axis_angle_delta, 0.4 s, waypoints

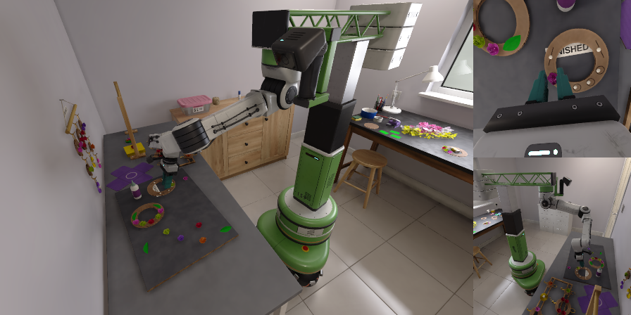R 732 -313 56, 32 -1 -95, -4 -100 0, 21. Base. Camera 945 530 727, -51 -66 -55, -78 62 -2

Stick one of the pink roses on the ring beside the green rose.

position: -0.1 0.1 -1.4; gripper: 2.0
base: 0.0 0.0 0.0
